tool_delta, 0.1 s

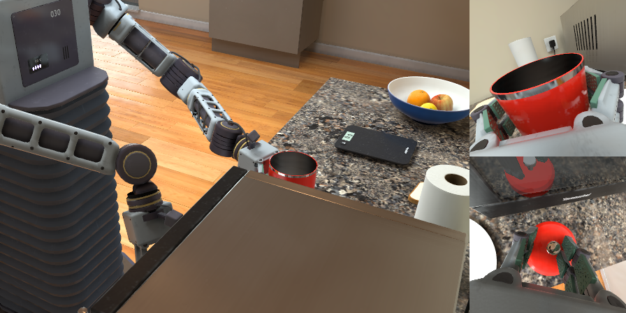R -103 699 726, 26 89 -38, -84 1 -55, 48. L 163 642 996, 70 8 -71, -72 1 -70, 106. Camera 753, 2 50 86, 100 -4 0

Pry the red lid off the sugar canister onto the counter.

R499500502500500500499 L499501501500500501491
